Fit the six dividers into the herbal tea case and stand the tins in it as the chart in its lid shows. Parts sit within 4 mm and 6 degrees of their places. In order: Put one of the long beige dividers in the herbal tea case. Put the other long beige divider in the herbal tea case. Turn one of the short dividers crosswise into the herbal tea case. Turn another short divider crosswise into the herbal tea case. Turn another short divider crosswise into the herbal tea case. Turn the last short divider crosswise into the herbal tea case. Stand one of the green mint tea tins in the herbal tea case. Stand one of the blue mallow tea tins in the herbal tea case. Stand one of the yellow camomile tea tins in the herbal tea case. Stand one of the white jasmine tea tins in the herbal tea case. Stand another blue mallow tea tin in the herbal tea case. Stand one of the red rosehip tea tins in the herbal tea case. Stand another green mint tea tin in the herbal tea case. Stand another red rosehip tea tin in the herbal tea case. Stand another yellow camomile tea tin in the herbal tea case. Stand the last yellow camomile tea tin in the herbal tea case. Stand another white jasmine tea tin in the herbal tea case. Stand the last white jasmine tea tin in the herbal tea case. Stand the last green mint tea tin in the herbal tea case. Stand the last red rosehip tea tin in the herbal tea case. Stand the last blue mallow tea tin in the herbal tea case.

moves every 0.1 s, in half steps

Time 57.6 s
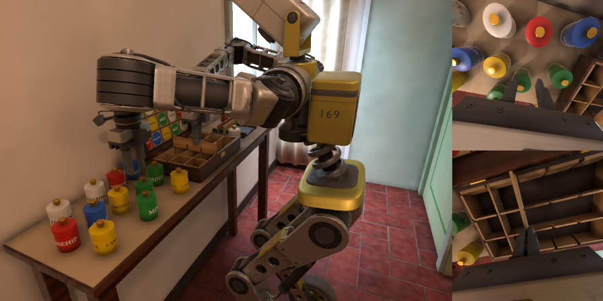C523 R472592477496600502544501590003e509520537 L435590423500600500544500590034e461520357

R501508502498500496500
R501508502498500496500
R498508501498500496500
R498510501498500496500
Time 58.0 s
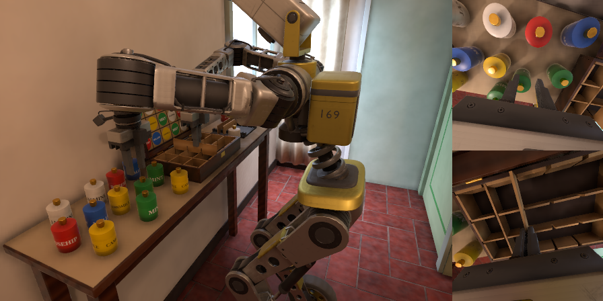C523 R472594478498600500544501590003e509522538 L435590423500600500544500590034e461520357

R498512501
R500512500
R500510500
R500510500
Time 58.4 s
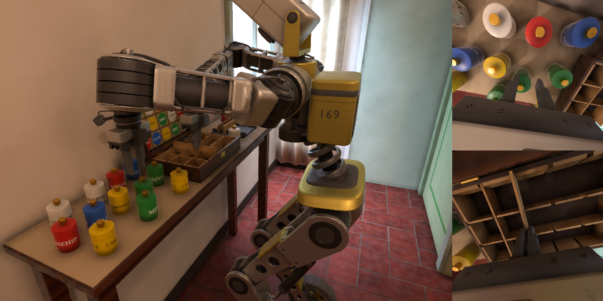C523 R472596478499600500544500590003e509523538 L435590423500600500544500590034e461520357

R500512500
R499512498
R499510498
R500510500
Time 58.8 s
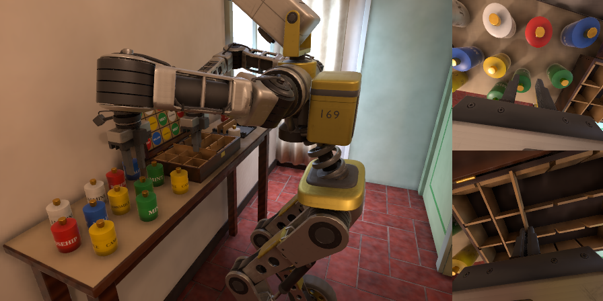C523 R472599478499600500545501590003e508525537 L435590423500600500544500590034e461520357

R500512500
R500512500
R500512500
R500510500
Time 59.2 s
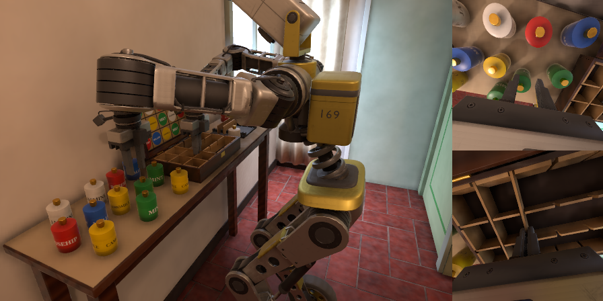C523 R472601478499600500544501590003e508526537 L435590423500600500544500590034e461520357

R500508500
R500504500
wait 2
R500502500500500500515
hold
